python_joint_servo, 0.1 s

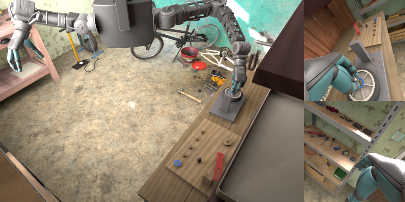R joints 2 104 29 120 86 -86 69, 454 -395 403, 9 12 -99, 85 -53 1, 96, tips 15 -12 123, 21 106 124, 4 106 125, -13 107 122. L joints 80 110 -96 107 99 -38 -16, 392 589 95, 0 0 -100, -99 11 0, 10, tips 15 -35 124, 24 -61 125, 6 -58 124, -10 -43 56. Torso joints 465. Base. Camera 1237 128 882, -71 -1 -70, 5 100 -6
right.servo_j([0.029, 1.818, 0.501, 2.101, 1.503, -1.506, 1.209])
right.gripper.move(0.096)
right.move_thumb(0.015, -0.012, 0.123)
right.move_index(0.021, 0.106, 0.124)
right.move_middle(0.004, 0.106, 0.125)
right.move_ring(-0.013, 0.107, 0.122)
left.servo_j([1.391, 1.927, -1.681, 1.862, 1.729, -0.658, -0.282])
left.gripper.move(0.010)
left.move_thumb(0.015, -0.035, 0.124)
left.move_index(0.024, -0.061, 0.125)
left.move_middle(0.006, -0.058, 0.124)
left.move_ring(-0.010, -0.043, 0.056)
torso.move(0.465)
base.move(0.000, 0.000, 0.000)

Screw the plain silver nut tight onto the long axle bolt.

right.servo_j([0.030, 1.828, 0.507, 2.091, 1.514, -1.508, 1.204])
left.servo_j([1.496, 1.876, -1.739, 1.733, 2.012, -0.825, -0.790])
left.gripper.move(0.000)
left.move_thumb(0.017, -0.044, 0.121)
left.move_index(0.022, -0.053, 0.123)
left.move_middle(0.006, -0.056, 0.123)
left.move_ring(-0.010, -0.042, 0.057)
torso.move(0.460)
